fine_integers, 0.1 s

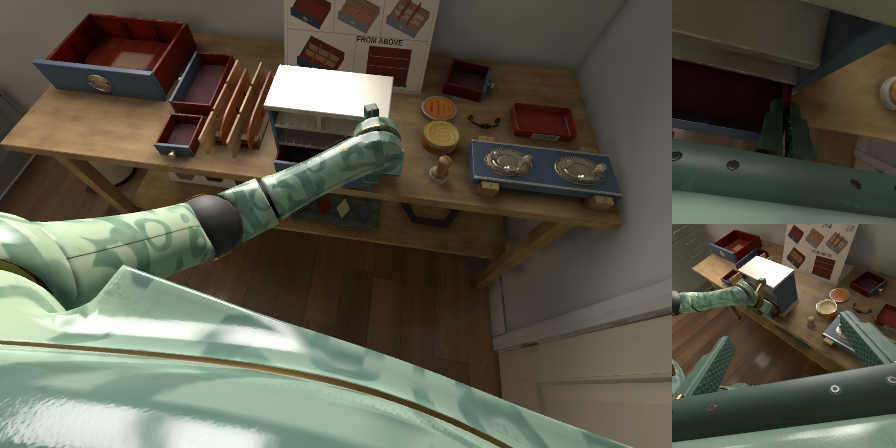R 414 -322 484, 48 76 -45, 85 -53 1, 110. L 569 86 79, 47 8 -88, 16 -99 -1, 5. Base. Head 19 62. Camera 115 21 650, 45 15 -88, 32 -95 0
41369,-32238,48373,-20230,-11285,-12550,11000,56903,8642,7854,-29905,-2381,-7674,457,0,0,0,3269,10796

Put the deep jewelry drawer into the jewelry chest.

41352,-32231,48380,-20225,-11288,-12549,11000,57916,8845,8000,-29824,-2367,-7718,0,-8,-25,0,3269,10796
